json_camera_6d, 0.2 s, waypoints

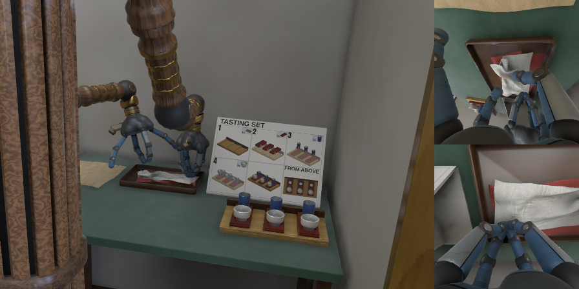R -106 115 1665, -7 96 28, -57 -27 78, 0, tips 0 -8 179, 11 0 180, 0 7 181, -11 0 180. L -282 57 1624, 28 96 2, -49 12 86, 40, tips 0 30 179, 139 0 161, 0 -30 179, -139 0 161. Base. Camera 617, 6 -96 -28
{"right": {"position": [-0.106, 0.115, 1.665], "rotation": [-0.818, 0.110, -0.564, -0.571, -0.269, 0.776], "gripper": 0.000, "thumb": [0.000, -0.008, 0.179], "index": [0.011, 0.000, 0.180], "middle": [0.000, 0.007, 0.181], "ring": [-0.011, 0.000, 0.180]}, "left": {"position": [-0.282, 0.057, 1.624], "rotation": [-0.827, 0.250, -0.503, -0.488, 0.124, 0.864], "gripper": 0.040, "thumb": [0.000, 0.030, 0.179], "index": [0.139, 0.000, 0.161], "middle": [0.000, -0.030, 0.179], "ring": [-0.139, 0.000, 0.161]}, "base": [0.000, 0.000, 0.000]}

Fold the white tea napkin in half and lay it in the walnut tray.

{"right": {"position": [-0.106, 0.116, 1.665], "rotation": [-0.813, 0.116, -0.570, -0.578, -0.265, 0.772], "gripper": 0.000, "thumb": [0.000, 0.022, 0.158], "index": [-0.032, 0.000, 0.146], "middle": [0.000, -0.036, 0.147], "ring": [0.032, 0.000, 0.146]}, "left": {"position": [-0.281, 0.063, 1.622], "rotation": [-0.795, 0.216, -0.567, -0.571, 0.050, 0.820], "gripper": 0.040, "thumb": [0.000, 0.029, 0.179], "index": [0.140, 0.000, 0.160], "middle": [0.000, -0.030, 0.179], "ring": [-0.139, 0.000, 0.161]}, "base": [0.000, 0.000, 0.001]}
